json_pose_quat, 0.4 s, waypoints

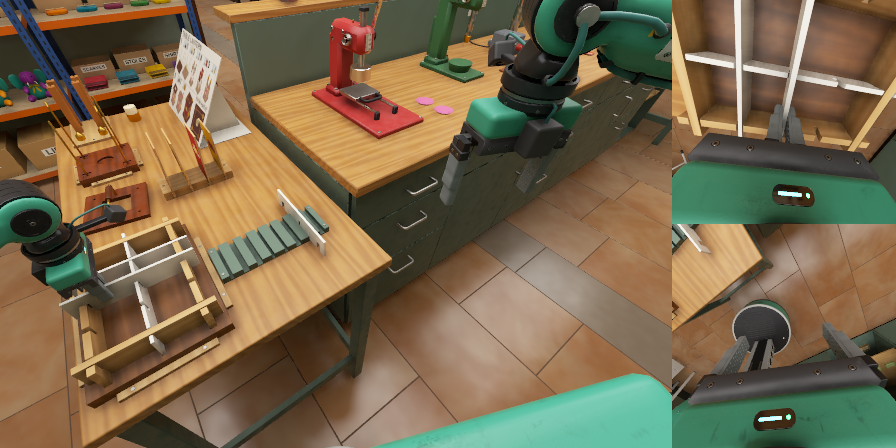R 405 -295 307, 0 0 -100, 0 -100 0, 110. L 523 338 78, 0 0 -100, -93 -37 0, 5. Base. Camera 133 -18 570, 68 -15 -72, -22 -98 0
{"right": {"position": [0.405, -0.295, 0.307], "rotation": [0.000, -1.000, 0.000, 0.001], "gripper": 0.110}, "left": {"position": [0.523, 0.338, 0.078], "rotation": [0.001, 0.829, -0.560, 0.000], "gripper": 0.005}, "base": [0.000, 0.000, 0.000]}

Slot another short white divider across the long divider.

{"right": {"position": [0.405, -0.295, 0.306]}, "left": {"position": [0.523, 0.338, 0.067], "rotation": [0.001, 0.833, -0.553, 0.001], "gripper": 0.000}, "base": [0.001, 0.000, -0.001]}
